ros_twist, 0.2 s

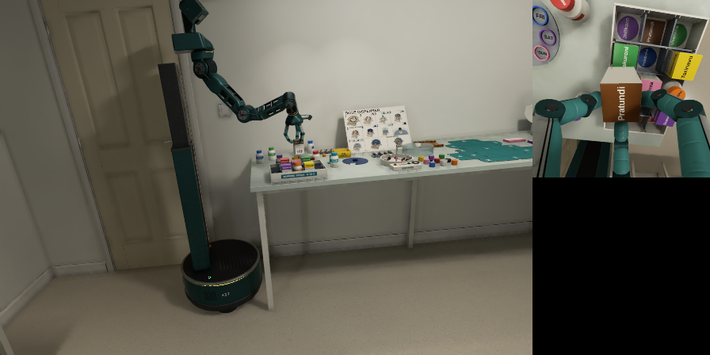R 509 -219 1033, 0 0 -100, -54 -84 0, 40, tips 0 -32 152, 28 16 153, -18 11 149. Base. Camera 30 -1854 1396, 17 93 -31, 97 -21 -9

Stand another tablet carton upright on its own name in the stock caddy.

twist: {linear: {x: 0.001, y: -0.003, z: -0.001}, angular: {x: 0.00, y: 0.00, z: 0.00}}
gripper: {position: 0.024}
thumb: {thumb_x: 0.000, thumb_y: 0.000, thumb_z: 0.000}
index: {index_x: 0.000, index_y: 0.000, index_z: 0.000}
middle: {middle_x: 0.000, middle_y: 0.000, middle_z: 0.000}
cmd_vel: {linear: {x: 0.255, y: -0.008}, angular: {z: -0.32}}
